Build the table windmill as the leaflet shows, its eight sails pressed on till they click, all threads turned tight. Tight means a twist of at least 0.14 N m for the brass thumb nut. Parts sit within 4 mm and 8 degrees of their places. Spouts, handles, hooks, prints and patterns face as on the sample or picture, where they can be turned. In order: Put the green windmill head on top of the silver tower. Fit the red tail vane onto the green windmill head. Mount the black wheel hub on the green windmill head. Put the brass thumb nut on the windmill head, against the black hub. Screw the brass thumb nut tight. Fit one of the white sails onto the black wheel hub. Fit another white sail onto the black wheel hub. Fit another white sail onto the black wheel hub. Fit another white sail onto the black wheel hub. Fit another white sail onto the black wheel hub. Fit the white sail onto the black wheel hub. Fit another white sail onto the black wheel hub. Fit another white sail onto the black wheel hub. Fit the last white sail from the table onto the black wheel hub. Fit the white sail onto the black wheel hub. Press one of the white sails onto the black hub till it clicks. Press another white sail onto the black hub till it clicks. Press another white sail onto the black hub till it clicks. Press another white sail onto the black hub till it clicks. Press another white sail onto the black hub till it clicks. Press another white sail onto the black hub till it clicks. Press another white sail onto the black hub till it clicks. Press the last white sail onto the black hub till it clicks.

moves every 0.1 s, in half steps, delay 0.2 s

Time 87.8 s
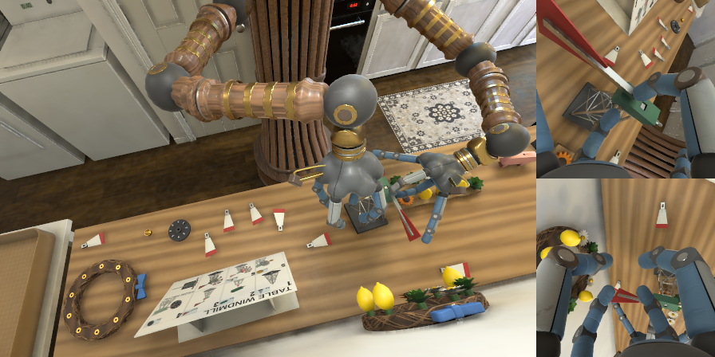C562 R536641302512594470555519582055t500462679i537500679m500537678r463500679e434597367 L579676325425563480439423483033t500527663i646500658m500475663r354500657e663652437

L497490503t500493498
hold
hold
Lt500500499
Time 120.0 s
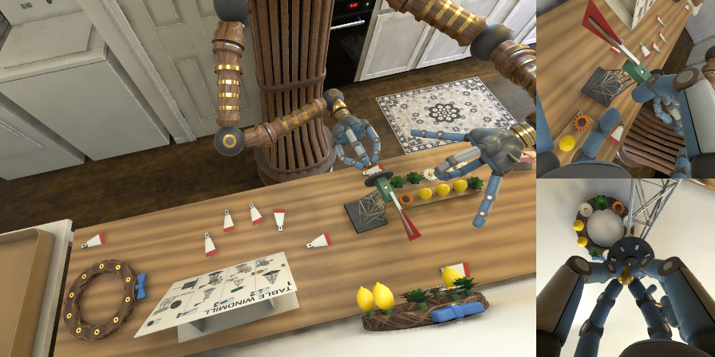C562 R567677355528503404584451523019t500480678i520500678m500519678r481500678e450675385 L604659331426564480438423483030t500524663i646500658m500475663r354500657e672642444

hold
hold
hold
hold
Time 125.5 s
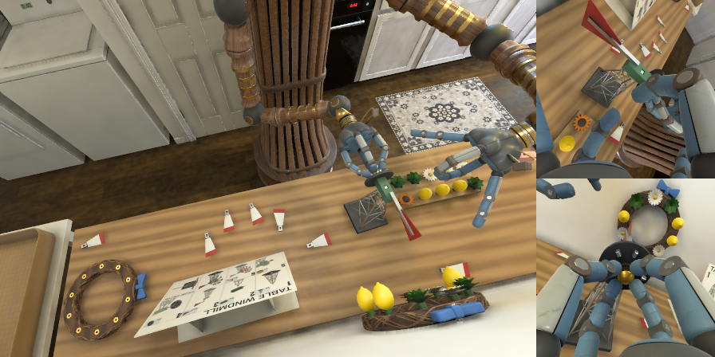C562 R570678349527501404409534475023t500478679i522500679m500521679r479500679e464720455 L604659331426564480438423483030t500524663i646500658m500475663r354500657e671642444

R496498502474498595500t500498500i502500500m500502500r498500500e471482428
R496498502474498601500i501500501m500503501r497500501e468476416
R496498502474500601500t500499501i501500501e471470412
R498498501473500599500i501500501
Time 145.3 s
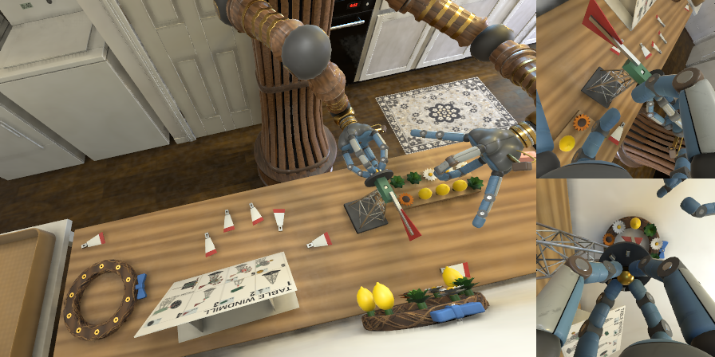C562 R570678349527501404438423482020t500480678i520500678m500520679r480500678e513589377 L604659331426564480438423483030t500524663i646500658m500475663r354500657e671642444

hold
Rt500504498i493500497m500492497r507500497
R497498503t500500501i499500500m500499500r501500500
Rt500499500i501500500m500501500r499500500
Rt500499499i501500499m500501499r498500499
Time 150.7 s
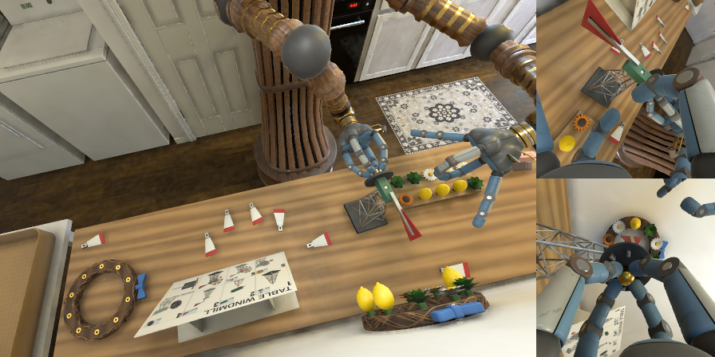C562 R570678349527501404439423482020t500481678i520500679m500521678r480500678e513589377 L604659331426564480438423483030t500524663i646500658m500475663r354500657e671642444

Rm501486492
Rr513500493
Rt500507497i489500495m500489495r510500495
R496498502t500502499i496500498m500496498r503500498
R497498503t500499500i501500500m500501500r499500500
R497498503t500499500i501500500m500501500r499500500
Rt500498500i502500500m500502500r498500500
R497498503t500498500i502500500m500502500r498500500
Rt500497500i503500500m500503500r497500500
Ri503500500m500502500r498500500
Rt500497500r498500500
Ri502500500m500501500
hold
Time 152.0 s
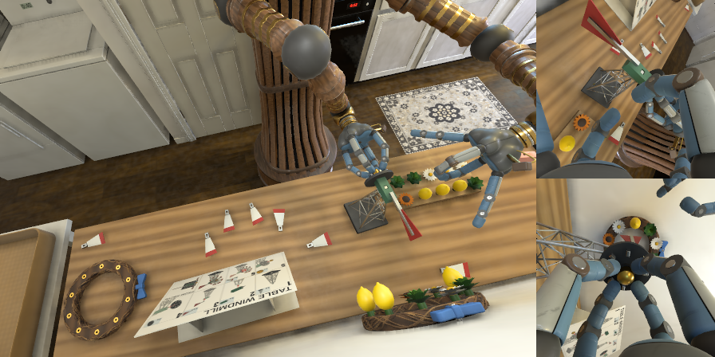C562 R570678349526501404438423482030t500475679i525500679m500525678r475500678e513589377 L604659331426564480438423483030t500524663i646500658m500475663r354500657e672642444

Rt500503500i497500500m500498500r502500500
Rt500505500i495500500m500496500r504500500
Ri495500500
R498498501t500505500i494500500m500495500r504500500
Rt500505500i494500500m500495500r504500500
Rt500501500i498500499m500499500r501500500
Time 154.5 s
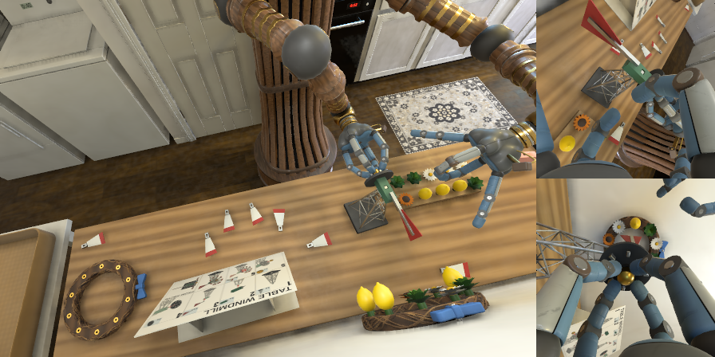C562 R570678349526501404438423482026t500478678i523499678m500524678r477500678e513589377 L604659331426564480438423483030t500524663i646500658m500475663r354500657e671642444

Rt500498501r499500501
Rt500501501i499501501m500499501r501500501
Rt500505500i496501500m500496500r504500500
R497500499i496500500m500495500r505500500
Rt500505500i495500500m500495500r505500500
Rt500505500i496500500m500498500r505500500
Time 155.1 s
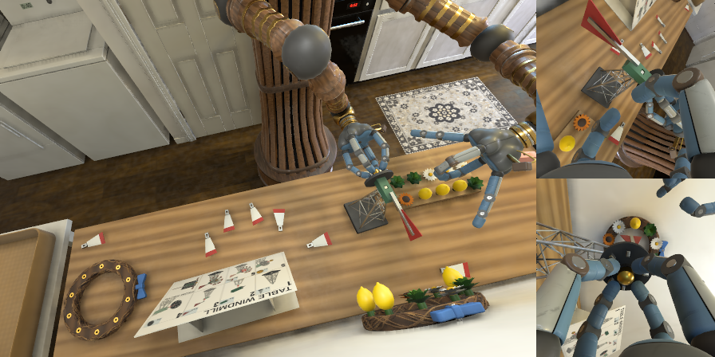C562 R570678349526501404438423482029t500476679i524500679m500525679r475500679e513589378 L604659331426564480438423483030t500524663i646500658m500475663r354500657e671642444

Rt500501499i499500499m500498499r501500499
Rt500503497i494500496m500492496r507500496
Rt500507495i489500493m500486492r512500493
Rt500510495i486500492m500484491r515500492
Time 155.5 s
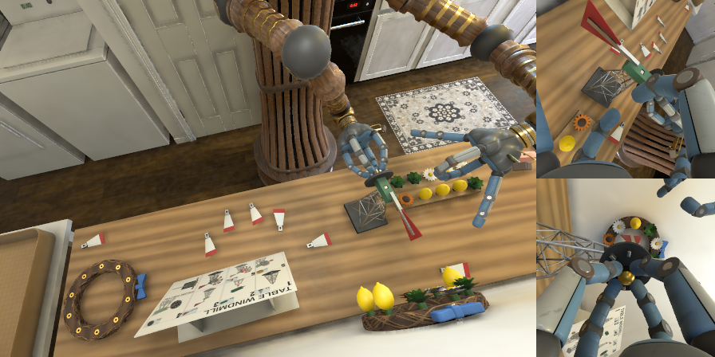C562 R570678349527501404438423482023t500480679i521500679m500523680r479500680e513589377 L604659331426564480438423483030t500524663i646500658m500475663r354500657e671642444

Ri487500493m500485492
Rm500486493
R498496501
Ri487501494
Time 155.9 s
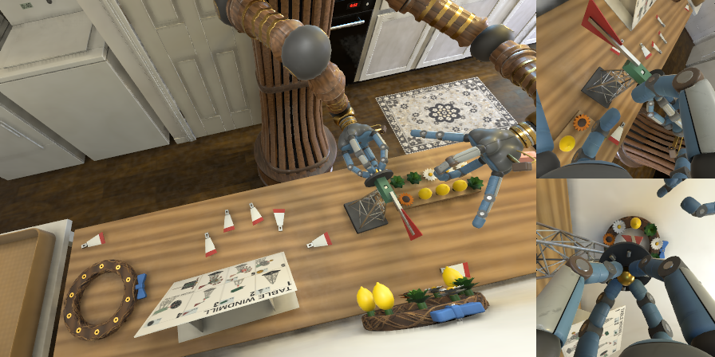C562 R570678349526501404438423482020t500481678i520500678m500521678r480499678e513589377 L604659331426564480438423483030t500524663i646500658m500475663r354500657e671642444

R498498501r513501493
hold
hold
hold
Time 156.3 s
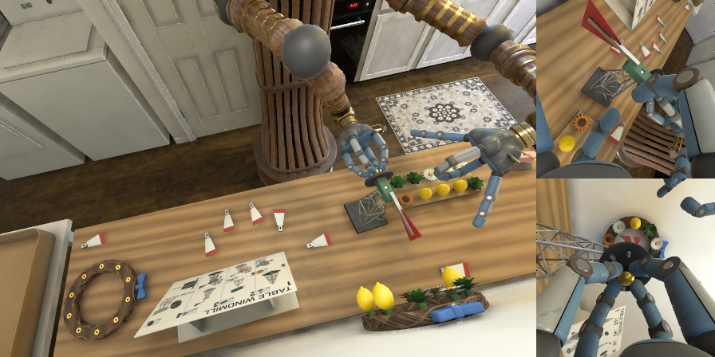C562 R570678348526501404438423482020t500481678i520500678m500521678r480499678e513589377 L604659331426564480438423483030t500524663i646500658m500475663r354500657e671642444

Rt500504498i493500497m500492497r507500497
R497498503t500499500i499500500m500499500r501500500
Ri501500500m500501500r499500500
R497498503t500499500i502500500m500502500r498500500
Rt500498499i502500499m500502499r498500499
R497498503t500498499i503500499m500503499r498500499
Rt500497500r498500500
Ri502500500m500502500r498500500
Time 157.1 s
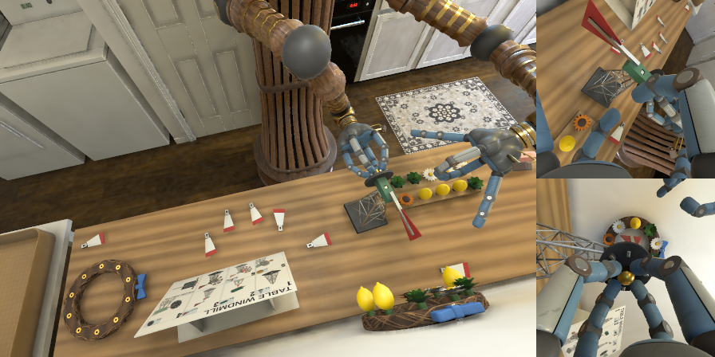C562 R570678349526501404438423482025t500478678i522500678m500523679r477499679e513589377 L604659331426564480438423483030t500524663i646500658m500475663r354500657e671642444

Rt500498501i502500501r498500501
Rt500498501
Rt500502501i499500501m500499501r502501501
Rt500505500i496500501m500496501r505501500
hold
R498498501t500506500i495500500m500494500r506500500
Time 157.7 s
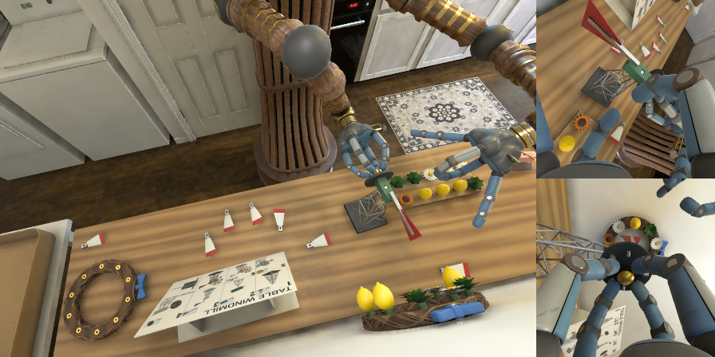C562 R570678349526501404438423482031t500475679i526500679m500526678r475500679e513589377 L604659331426564480438423483030t500524663i646500658m500475663r354500657e671642444

Rt500501500i494500500m500494500r501500500
Rt500501499i498500499m500498499r502500499
Rt500505497i493500496m500493496r508500496
Rt500509495i489501493m500488493r513500493
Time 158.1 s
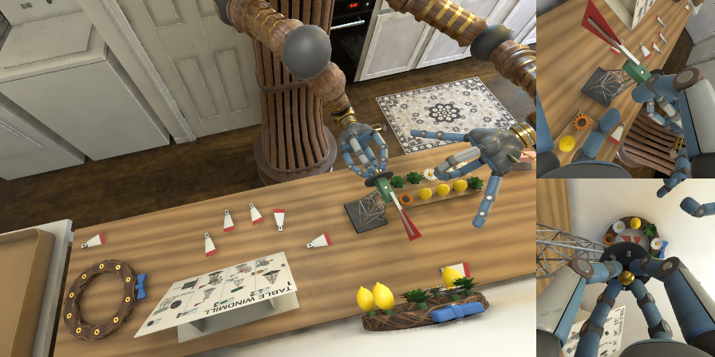C562 R570678349526501404438423482022t500480680i521500680m500522680r479500680e513589378 L604659331426564480438423483030t500524663i646500658m500475663r354500657e671642444

hold
hold
R496498502
R497498499
hold
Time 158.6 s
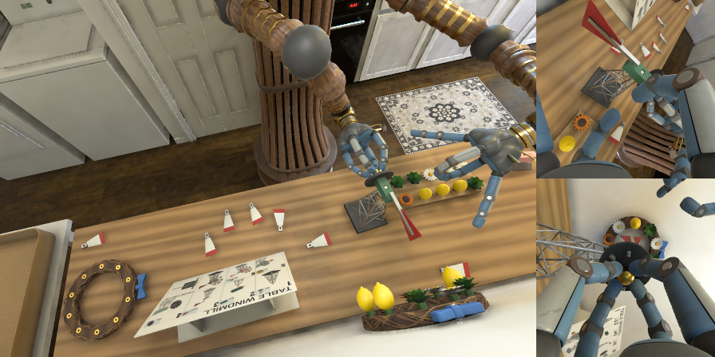C562 R570678349526501404438423482021t500480679i520500679m500521679r480500679e513589378 L604659331426564480438423483030t500524663i646500658m500475663r354500657e671642444

hold
Rt500508496i489500494m500487493r513500493
Ri489500495m500488494r512500494
Ri488500494m500487493r513500493
Rt500510495i487501493m500485492r515500492
Ri486501493
Rt500508496i489501494m500488494r512500494
Rt500502499i496500498m500496498r504500498
R497498503t500499500i501500500m500501500r499500500
Rt500499500i501500500m500501500r499500500
R497498503t500498500i502500500m500502500r498500500
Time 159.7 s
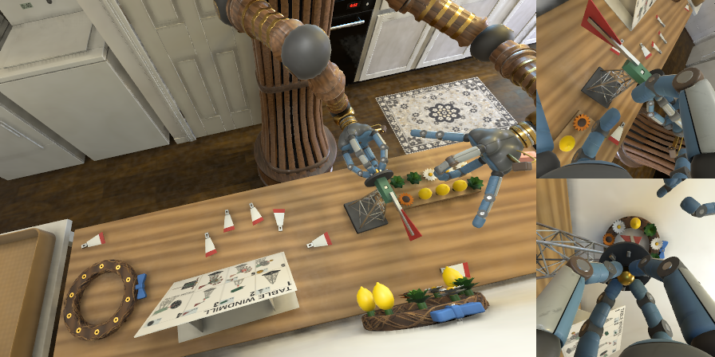C562 R570678349526501404438423482021t500480679i521499679m500521679r479500679e513589377 L604659331426564480438423483030t500524663i646500658m500475663r354500657e671642444

Rt500498500i502500500m500502500r498500500
Rt500496500i504500500m500504500r496500500
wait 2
Rt500499500m500501500
Ri501501500
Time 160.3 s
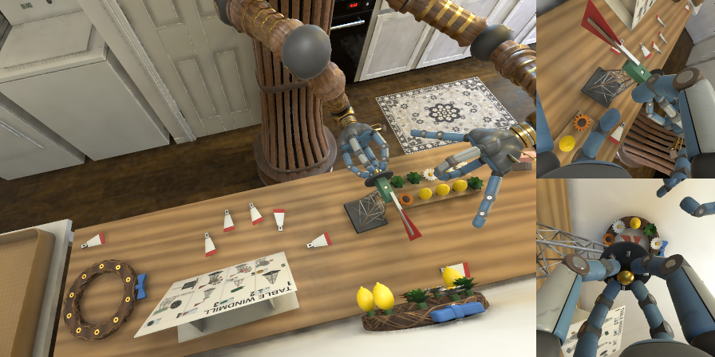C562 R570678349526501404438423482030t500475679i525499679m500526679r475500679e513589377 L604659331426564480438423483030t500524663i646500658m500475663r354500657e671642444

Rt500503500i497501500m500496500r504500500
Rt500505500i495501500m500494500r506500500
R498500501t500505500i495500500
Rt500505500i494500500m500494500r506500500
R499498498i494500500m500498499r502500499
Rt500503498i494500497m500493496r507500496
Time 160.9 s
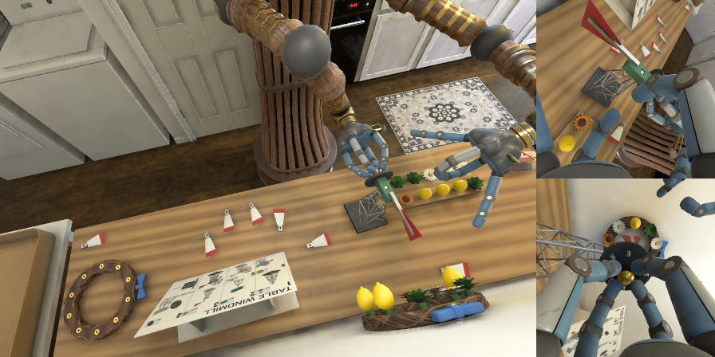C562 R570678349526501404438423482024t500479679i522500679m500522680r478500680e513589377 L604659331426564480438423483030t500524663i646500658m500475663r354500657e671642444

R498498496t500507496i489500493m500487493r512500493
Rt500510494i485500491m500483491r517500491
Rr515500492
Ri486501492
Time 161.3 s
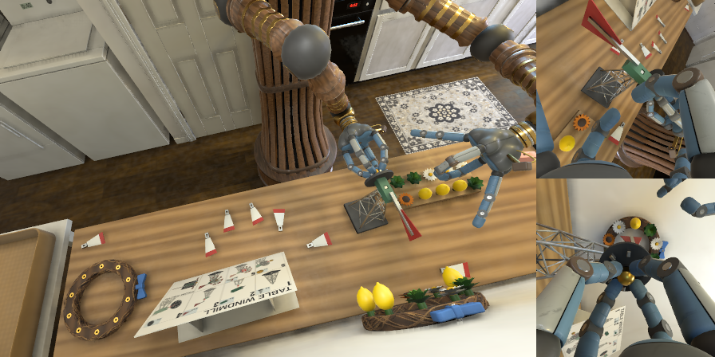C562 R570678348527501404438423482021t500480679i521500679m500521679r480500679e513589377 L604659331426564480438423483030t500524663i646500658m500475663r354500657e671642444

Rt500509495
hold
hold
R498498501t500504497i493500496m500492496r508500496
R497498503t500500501i500500501m500499500r501500500
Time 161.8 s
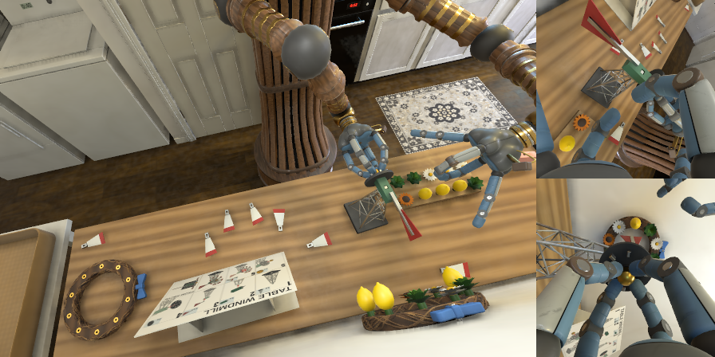C562 R570678348526501404439423482020t500481678i520500678m500521679r480500679e513589377 L604659331426564480438423483030t500524663i646500658m500475663r354500657e671642444

Rt500499500i501500500m500501500r499500500
R497498503t500499500i501500500m500502500r498500500
Rt500498499i502500499m500502499r498500499
Rt500498499i502500499m500503499r497500499
Rt500497500i504500500m500504500r497500500
Rt500497500i503500500m500503500r497500500
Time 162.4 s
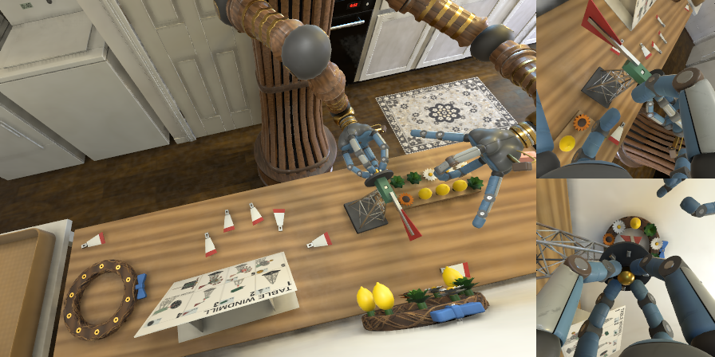C562 R570678349526501404438423482025t500478678i523500679m500523679r478500679e513589377 L604659331426564480438423483030t500524663i646500658m500475663r354500657e671642444

hold
Rt500498500
Rt500502500i498500500m500497500r502500500
Rt500504500i496500500m500495500r504500500
R498498501
R497498499t500504500i495500500m500495500r504500500
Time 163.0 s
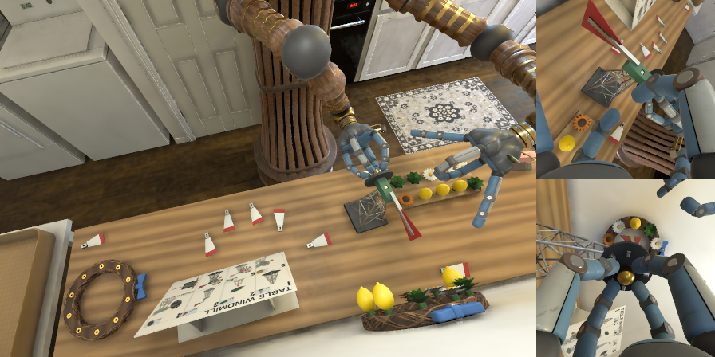C562 R570678349526501404438423482032t500475678i526500679m500526679r475500678e513589377 L604659331426564480438423483030t500524663i646500658m500475663r354500657e671642444

R499498498t500504500i495500500m500495500r504500500
Rt500499500i500501500m499500500r505500500
R497498499500500496500t500502499i496500498m500495497r504500498
R497498499504500479500t500506497i491500495m500489494r509500495
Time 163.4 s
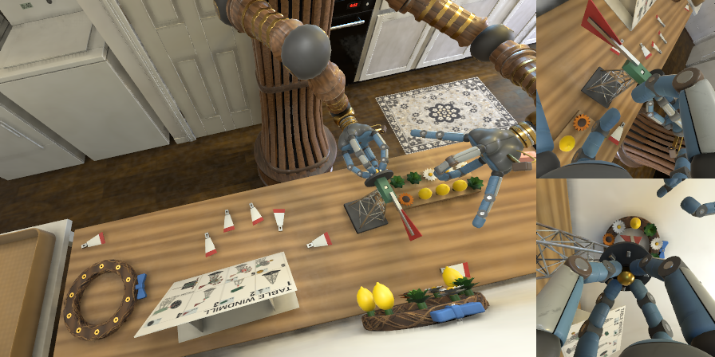C562 R570678348526501404438423482023t500479679i522500679m500522680r479500679e513589377 L604659331426564480438423483030t500524663i646500658m500475663r354500657e671642444

R497498499510502461500t500509496i487500493m500486493r512500493
R498500501514500454500t500507496i489501494m499489494r510500494
R498500501512500454500t500507496i488501494m499488494r511500494
R498498501508500471500t500508495i487501493m499487493r512500493
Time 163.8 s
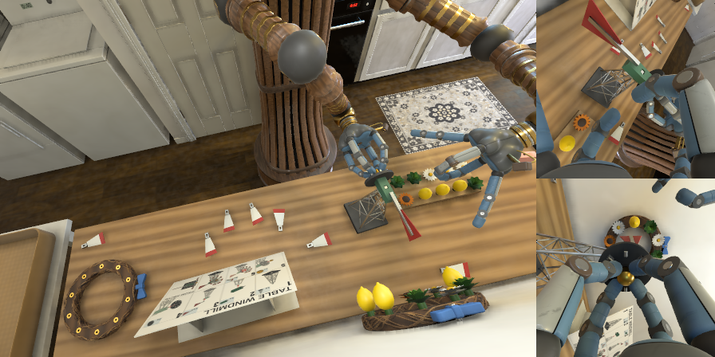C562 R570678348526501403427434480021t500480678i521499678m501520679r480500679e510591375 L604659331426564480438423483030t500524663i646500658m500475663r354500657e671642444

Rm499486493r513500493
hold
hold
Rt500508496m500486493
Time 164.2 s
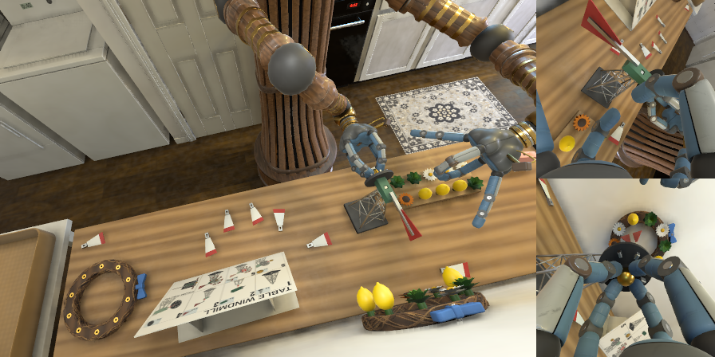C562 R570678348526502403415453476020t500480678i520499678m500520678r480500678e505595373 L604659331426564480438423483030t500524663i646500658m500475663r354500657e671642444

Rt500504498i493501497m500493497r507500497
R497498503t500500499i499500500m500499500r501500500
Rt500499500i501500500m500501500r499500500
R497500503t500499500i502500500m500502500r499500500
R495500504497500508500t500498500i502500499m500502499r498500499
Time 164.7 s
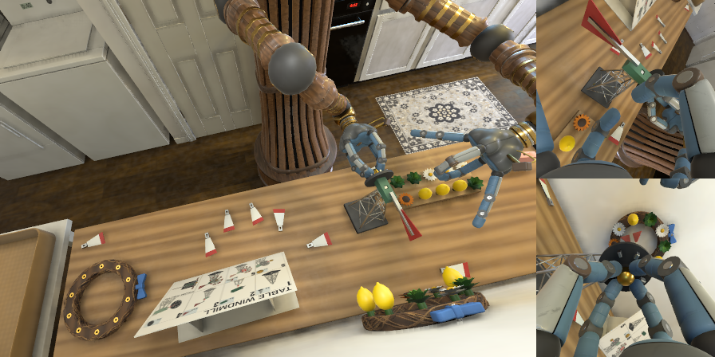C562 R570678348526502403415453476022t500479678i521499679m500521679r479500679e505595373 L604659331426564480438423483030t500524663i646500658m500475663r354500657e671642444

R497498503493500525500i502500499m500502499r498500499
R499496503489500537500t500498500
R499498503489500541500i502500500m500503500r497500500
R497500503491500532500t500498501i502500501
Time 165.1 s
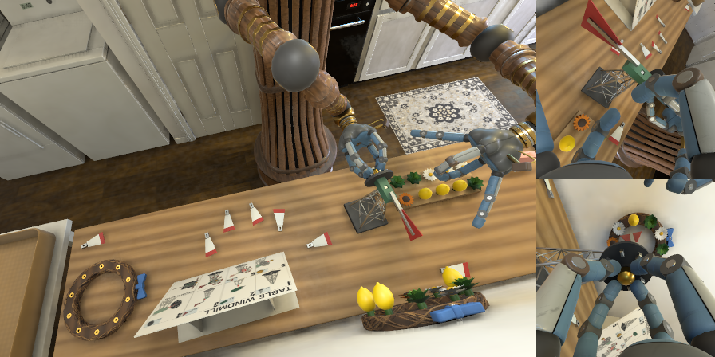C562 R570678348526501404422442478027t500477678i524499678m500523678r477500678e507594374 L604659331426564480438423482030t500524663i646500658m500475663r354500657e671642444

R496498502497500514500i502501501m500502501r498500501
hold
Rt500499500
hold
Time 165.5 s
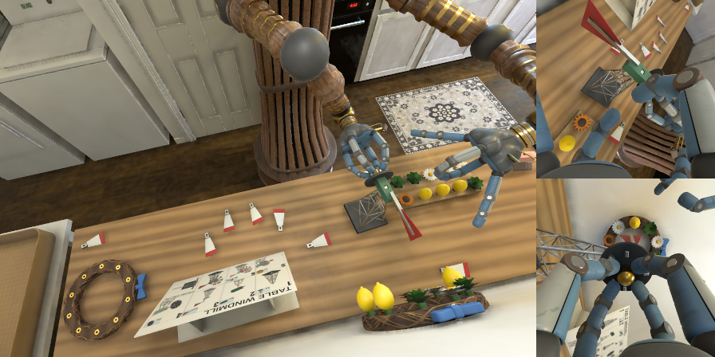C562 R570678348526501404434427481031t500475679i525500678m500526679r475500678e512590377 L604659331426564480438423483030t500524663i646500658m500475663r354500657e671642444

Rt500505500i496500500m500495500r505500500
Rt500504500
R498498501t500505500i495500500m500494500r505500500
Rt500505500i495500500m500494500r505500500
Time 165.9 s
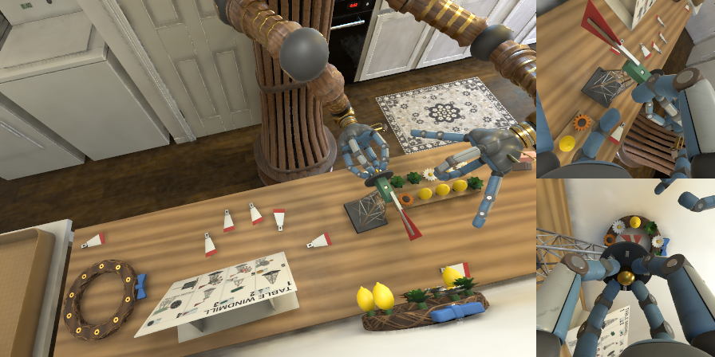C562 R570678348526501404434427481028t500477679i524500679m500524679r476500679e512590377 L604659331426564480438423483030t500524663i646500658m500475663r354500657e671642444

Ri495500500m500499500r505500500
Rt500502499i497500498m500496497r504500498
Rt500505496i492500495m500489494r509500494
Rt500509494i487500492m500484491r514500491
